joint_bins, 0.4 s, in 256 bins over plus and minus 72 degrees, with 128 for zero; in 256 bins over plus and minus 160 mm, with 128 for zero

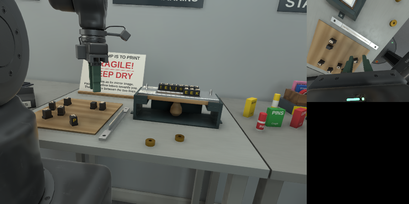R joints -11 29 110 0 41 66, 427 5 117, 0 0 -100, -82 -57 0, 27. Torso joints 468. Base. Camera -85 -207 251, 95 8 -31, 10 -99 6

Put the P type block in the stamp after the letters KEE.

111 140 136 127 107 132 63 128 128 128 128
